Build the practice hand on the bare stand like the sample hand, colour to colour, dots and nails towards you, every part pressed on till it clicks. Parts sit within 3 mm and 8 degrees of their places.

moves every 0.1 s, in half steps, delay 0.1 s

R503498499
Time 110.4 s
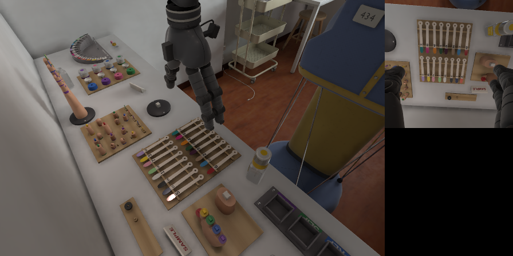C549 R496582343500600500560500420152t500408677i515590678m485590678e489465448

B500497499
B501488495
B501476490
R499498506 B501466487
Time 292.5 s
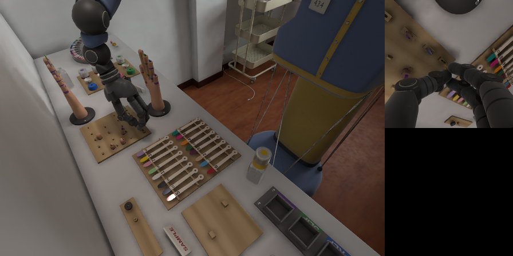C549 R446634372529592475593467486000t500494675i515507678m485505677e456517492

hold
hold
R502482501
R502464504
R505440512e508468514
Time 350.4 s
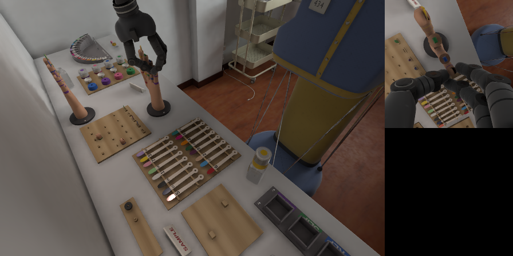C549 R464591396515599509598485511000t500489675i515521679m485502674e471472491

R497450498497504498500t500493501i500502499m500513503
R484444495491508492500t500497502i500496500m500509504e509492528
R460460493486514485500t500499502i500494500m500505503
R435480488480520479500t500500501m500503502
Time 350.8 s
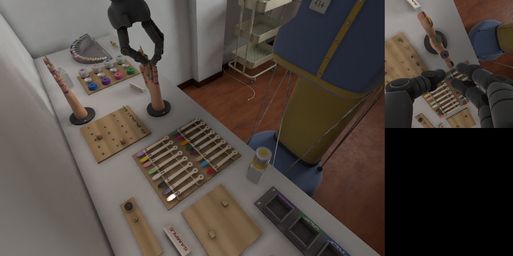C549 R462582395519598504598481508012t500483676i515521679m485514677e473469494

R423512485477522480500
R421540484476522481500t500499500
R432566486477518484500e469584533
R443584487478516487500e471588530
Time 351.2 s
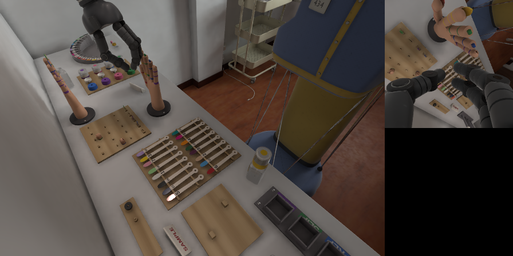C549 R445586391533593484594466497012t500482677i515517678m485516678e469481502

R458594489482514492500e473588526
R468602491485512494500e475590520
R476608493486510496500e479582516
R484610495489508498500
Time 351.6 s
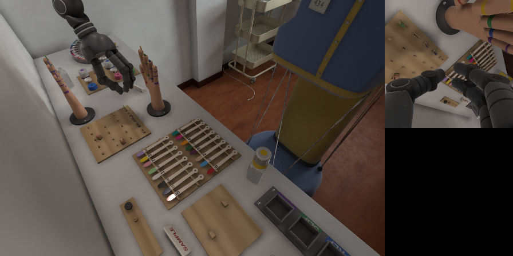C549 R436608389538588470591458493012t500482677i515517678m485516678e463498506

R494602499492506498500
R498590499494506499500
R501568498
R504544498496502502500
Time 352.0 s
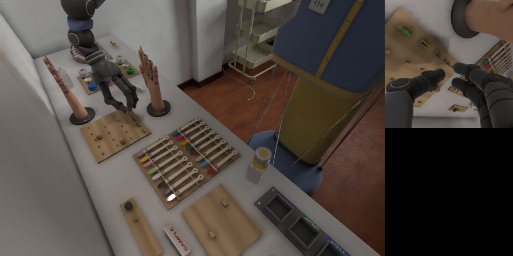C549 R433629389539585464589456491012t500482677i515517678m485516678e459513508

R504520498
hold
hold
R503504499
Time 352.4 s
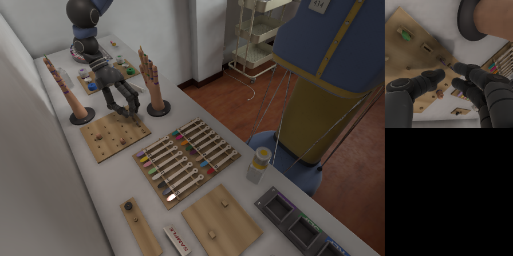C549 R433633389538585463590457492012t500482677i515517678m485516678e459517508

R504512500
R504518500
R502516501t500504500i500495500m500496500e496510491
R502512501t500505500i500494500m500495500e497506494
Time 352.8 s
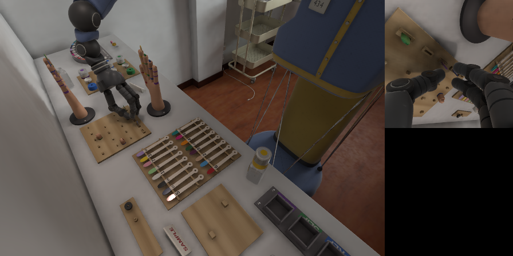C549 R434637389538585463590457492012t500482677i515517678m485516678e459519508

R503506499500500500500t500505500i500494500m500495500e497506489
Rt500505500i500494499m500495500
R503498499t500505500i500495499m500495500
Rt500501500i500498500m500499500
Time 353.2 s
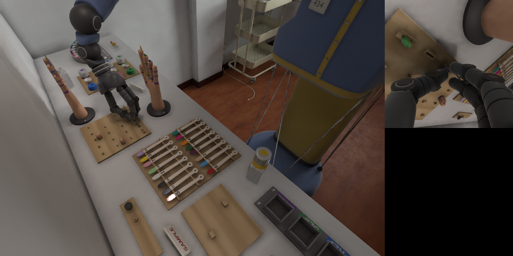C549 R433639389538585463590456492000t500489677i515509678m485510678e458519507

Rt500505498i500495499m500496499
Rt500508496i500492497m500494497
Rt500511495i500491496m500492496
hold
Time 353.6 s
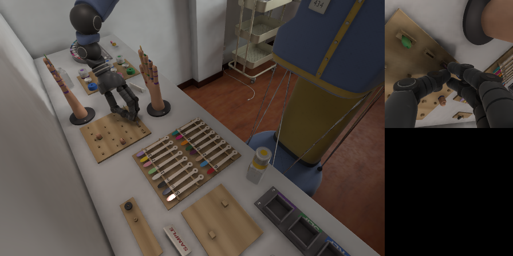C549 R433639389538585463590456492000t500492675i515506678m485506677e458519507

R503494499i500492496
R503488499m500494498
R503480499
R503476499
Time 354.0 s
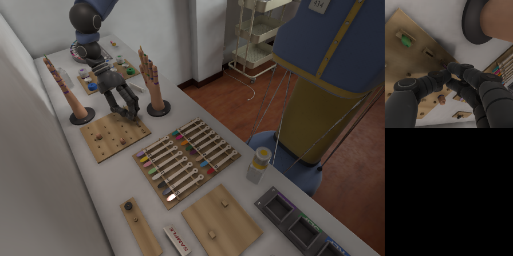C549 R433637389538585463590456492000t500493675i515506677m485505676e458519507

R503478499
R503486499
hold
hold
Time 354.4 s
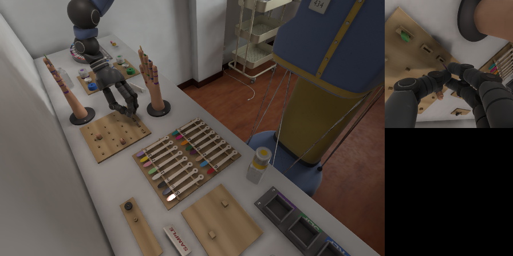C549 R434634389538585463590456492000t500493675i515506677m485504677e459517508

R502484501
R503468499
R506446501
R509428501e508468509
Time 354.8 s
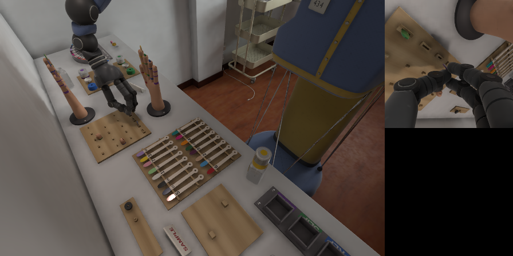C549 R434630389538585463590456492000t500493675i515506677m485504677e459516509

R514410504e513460514
R521404503501500498500e514462520
R528402507e516462523
R534406508501500498500e518462524
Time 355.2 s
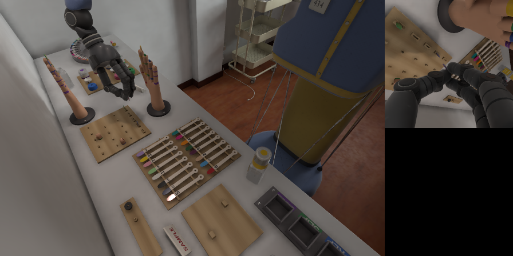C549 R437611390538585462590456491000t500493675i515506677m485504677e462507514

R541410510
R549412512501502498500
R556416514
R562422517
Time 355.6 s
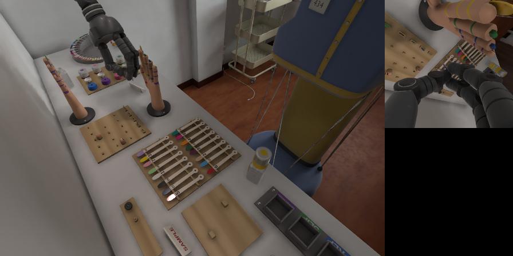C549 R446591393537585462589456490000t500493675i515506677m485504677e467500522

R571428518501500498500e524480539
R574444520502502497500e524486539
R563474516
R544508512
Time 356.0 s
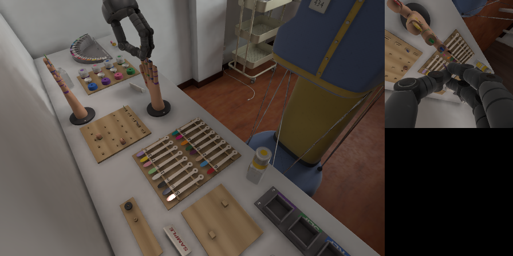C549 R460578397537585462589456488000t500493675i515506677m485504677e473496531

R525526505
R509528501501500498500
R503514499
hold
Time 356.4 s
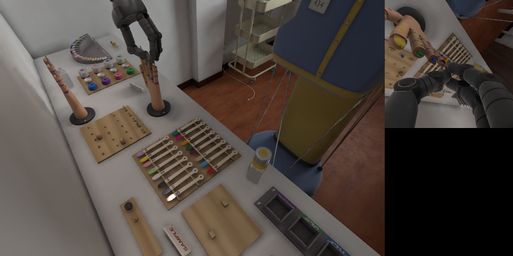C549 R464583398538585462588455488000t500493675i515506677m485504677e473499534

Rt500507497i500491496
hold
R503498499
R501502498499500497500
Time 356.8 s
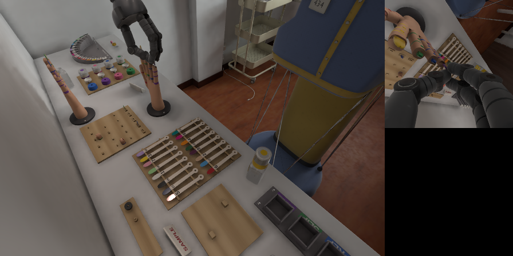C549 R464583398538585462588455488000t500493675i515506677m485504677e473499534

R501504498500502496500
R503504499
R504502498
R504502498
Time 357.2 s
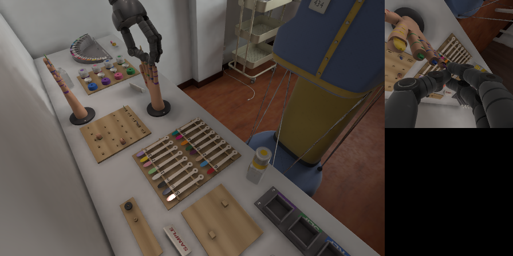C549 R464585398539584462587453487000t500493675i515506677m485504677e473500534

R503502499
hold
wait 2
Rt500504498i500495498m500497499
Rt500499500i500499500m500499500
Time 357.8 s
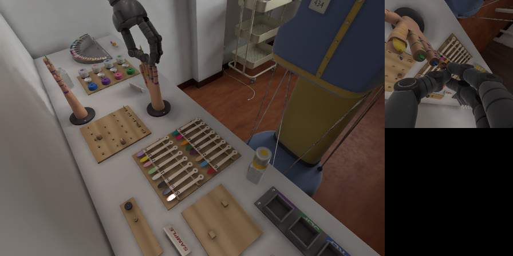C549 R464585398539584462587453487000t500493675i515506677m485504677e473501534

Rt500498500i500502500m500501500
Rt500497500i500503500m500503500
Rt500496500i500504499m500504499
Rt500493501i500506500m500507500
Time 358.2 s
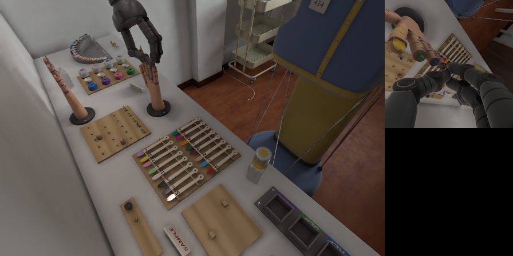C549 R464585398539584462587453487000t500492675i515508678m485506677e473501534

Rt500491502i500506500m500506501
Rt500490503i500504501m500505502
R503500499t500490503m500503501
Rt500489503
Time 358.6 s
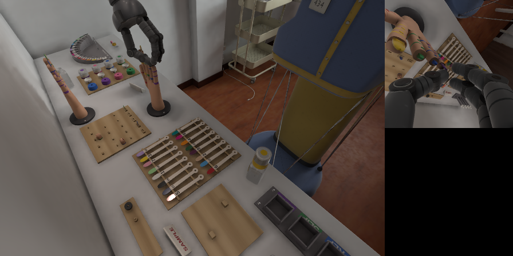C549 R464585398539584462587453487003t500488674i515514678m485513677e473501534

R503496499t500489504
R503484499t500489504m500501500
R503478499503494502500t500479503i500509500m500510500
R503478499508482507500t500482500i500517500m500518500e494460462
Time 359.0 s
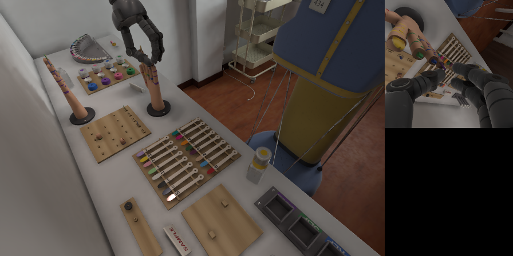C549 R464584398539584462587453487013t500480677i515515678m485514678e473500534

R505484496510472510500t500489499i500517500m500518500e491444439
R505488496514470512500t500497499
R503492499514468512500m500505500
R503492499513466514500
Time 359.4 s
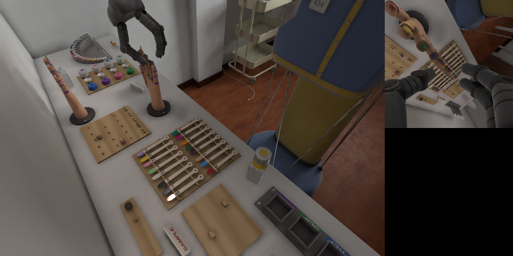C549 R464581398539589475591459500046t500464677i515532678m485532678e471490523

R503496499512468516500
R503496499509468517500
R504496500509466517500
R504496500508466518500e510454448
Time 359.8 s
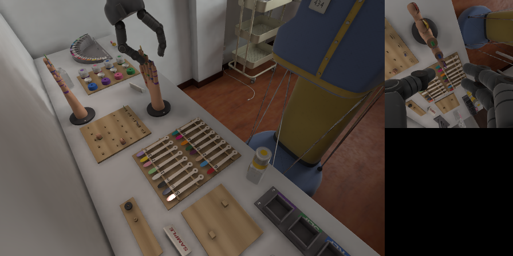C549 R464580399533594491593469520047t500464677i515534678m485534678e471479510

R504498498506468517500
R504500500506468517500
R503498502505468519500
R503500502502468520500
